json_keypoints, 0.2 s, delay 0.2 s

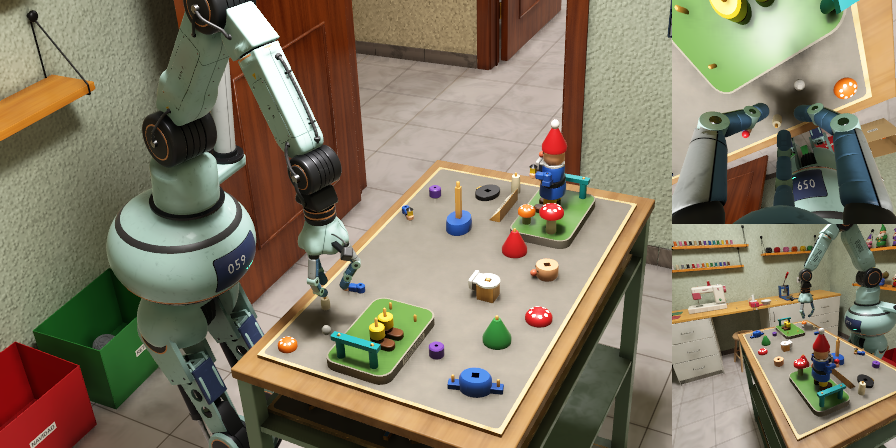R 393 -104 106, 1 1 -100, -86 -52 -1, 32, tips 0 -28 146, 19 11 146, -19 11 146. Base. Camera 1229 -1314 1126, -47 71 -52, 86 51 -9
{"arm": {"points": [392.5, -104.3, 226.1, 415.6, -90.2, 106.4, 371.1, -117.0, 105.9], "thumb": [0.0, -28.0, 146.4], "index": [19.2, 10.8, 146.1], "middle": [-18.9, 10.9, 145.9]}, "base": [0.0, 0.0, 0.000]}

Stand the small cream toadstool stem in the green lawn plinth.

{"arm": {"points": [369.4, -80.0, 213.0, 392.2, -66.3, 93.0, 346.7, -93.7, 93.0], "thumb": [0.0, -24.8, 145.6], "index": [21.2, 11.8, 146.1], "middle": [-21.0, 11.9, 146.9]}, "base": [-0.1, 0.0, 0.000]}
